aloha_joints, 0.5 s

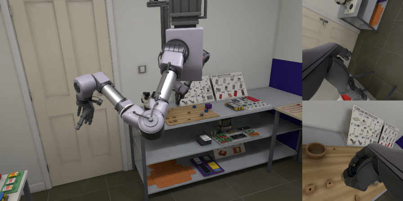R joints -60 59 89 0 -50 153, 103 -700 955, 13 -9 -99, -22 -97 6, 28, tips 15 24 124, 22 67 125, 5 69 125, -12 43 56, -28 40 51. L joints 8 49 127 68 -90 -59, 451 359 1212, 34 25 -90, -12 97 23, 96, tips 15 12 123, 26 -106 124, 5 -106 125, -16 -106 122, -40 -102 103. Torso joints 762. Base. Camera -55 1210 1639, 20 -92 -33, -98 -19 -5
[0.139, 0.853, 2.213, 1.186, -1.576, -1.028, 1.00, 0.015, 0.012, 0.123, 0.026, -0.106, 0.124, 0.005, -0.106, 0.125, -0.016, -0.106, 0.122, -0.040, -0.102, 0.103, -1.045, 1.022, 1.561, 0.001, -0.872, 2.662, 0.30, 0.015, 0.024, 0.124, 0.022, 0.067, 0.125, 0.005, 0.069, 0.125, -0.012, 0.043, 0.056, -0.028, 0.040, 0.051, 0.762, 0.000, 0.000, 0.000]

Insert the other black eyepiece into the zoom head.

[0.138, 0.856, 2.215, 1.187, -1.574, -1.027, 1.00, 0.015, 0.012, 0.123, 0.025, -0.106, 0.124, 0.005, -0.106, 0.125, -0.017, -0.106, 0.122, -0.040, -0.103, 0.103, -1.049, 1.100, 1.907, -0.200, -1.355, 2.911, 0.14, 0.019, 0.053, 0.115, 0.021, 0.053, 0.121, 0.005, 0.054, 0.119, -0.012, 0.043, 0.056, -0.027, 0.040, 0.052, 0.762, 0.000, 0.000, 0.000]
